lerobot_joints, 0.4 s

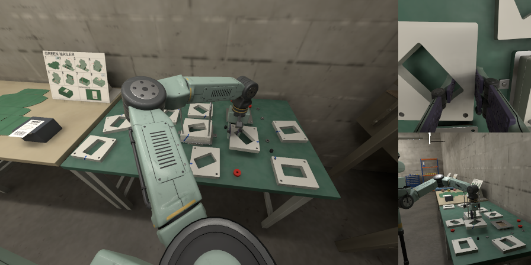R joints -48 110 100 98 72 78 127, 748 -1 64, 0 0 -100, -11 99 0, 30. Torso joints 599. Base. Camera 234 23 570, 67 20 -71, 28 -96 0
{"j1.pos": -48.4, "j2.pos": 109.8, "j3.pos": 99.7, "j4.pos": 98.4, "j5.pos": 71.7, "j6.pos": 78.1, "j7.pos": 127.1, "grip.pos": 25, "t1.pos": 599.2, "forward.pos": 0.0, "left.pos": 0.0, "turn_left.pos": 0.0}

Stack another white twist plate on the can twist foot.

{"j1.pos": -49.0, "j2.pos": 112.0, "j3.pos": 85.7, "j4.pos": 92.3, "j5.pos": 67.8, "j6.pos": 93.1, "j7.pos": 128.7, "grip.pos": 1, "t1.pos": 598.4, "forward.pos": 0.0, "left.pos": 0.0, "turn_left.pos": 0.0}
